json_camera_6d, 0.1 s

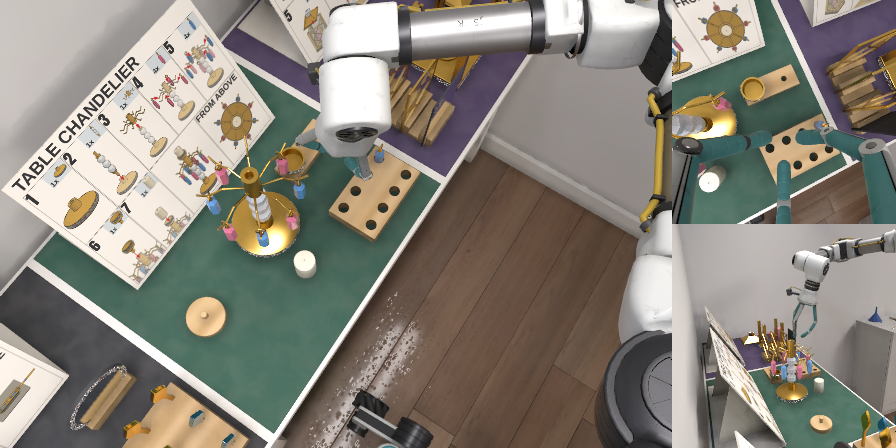R 9 -118 968, -4 6 100, 100 -3 4, 30, tips 0 -22 199, 19 10 200, -19 11 200. Base. Camera 1078, -1 -34 -94
{"arm": {"position": [0.009, -0.118, 0.968], "rotation": [-0.030, -0.998, 0.057, 0.999, -0.027, 0.045], "gripper": 0.030, "thumb": [0.000, -0.022, 0.199], "index": [0.019, 0.010, 0.200], "middle": [-0.019, 0.011, 0.200]}, "base": [0.000, 0.000, 0.000]}

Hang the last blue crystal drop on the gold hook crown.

{"arm": {"position": [0.054, -0.147, 1.019], "rotation": [-0.018, -0.999, 0.048, 0.993, -0.012, 0.113], "gripper": 0.030, "thumb": [0.000, -0.021, 0.200], "index": [0.019, 0.010, 0.200], "middle": [-0.019, 0.011, 0.200]}, "base": [0.000, 0.000, 0.000]}
